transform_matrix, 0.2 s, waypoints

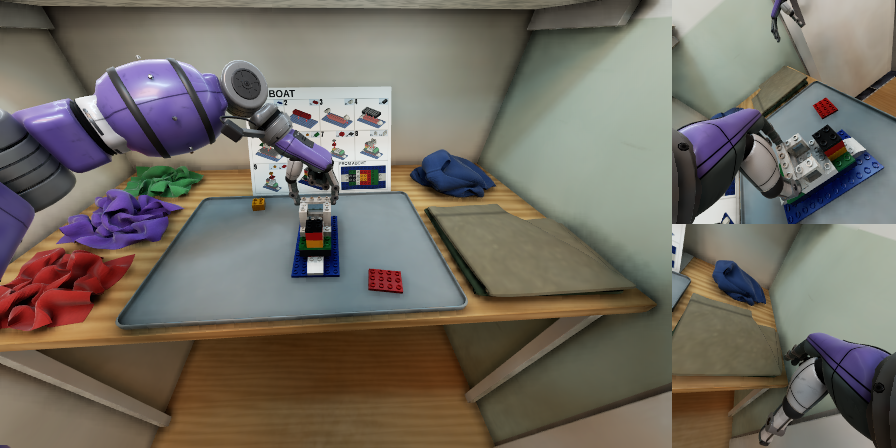R 513 -335 166, 0 0 -100, 99 -14 0, 96, tips 15 -12 123, 21 106 124, 4 106 125, -13 107 122. L 559 211 110, 0 -1 -100, -33 94 -1, 38, tips 16 -12 124, 14 -84 125, 6 -45 62, -10 -43 56. Base. Head 21 39. Camera 204 30 369, 72 27 -63, 35 -94 0
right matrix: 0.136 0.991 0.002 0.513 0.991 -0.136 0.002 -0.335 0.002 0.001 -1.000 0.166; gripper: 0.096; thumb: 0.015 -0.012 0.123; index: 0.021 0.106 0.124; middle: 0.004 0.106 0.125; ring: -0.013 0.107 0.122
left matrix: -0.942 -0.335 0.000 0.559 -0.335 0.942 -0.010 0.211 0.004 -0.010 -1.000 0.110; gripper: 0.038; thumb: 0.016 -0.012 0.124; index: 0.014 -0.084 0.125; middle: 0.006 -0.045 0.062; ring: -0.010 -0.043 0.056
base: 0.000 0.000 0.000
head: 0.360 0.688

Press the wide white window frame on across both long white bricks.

right matrix: 0.136 0.991 0.002 0.513 0.991 -0.136 0.002 -0.335 0.002 0.001 -1.000 0.165
left matrix: -0.942 -0.334 -0.002 0.559 -0.334 0.942 -0.009 0.211 0.005 -0.008 -1.000 0.101; gripper: 0.022; thumb: 0.017 -0.038 0.119; index: 0.017 -0.057 0.122
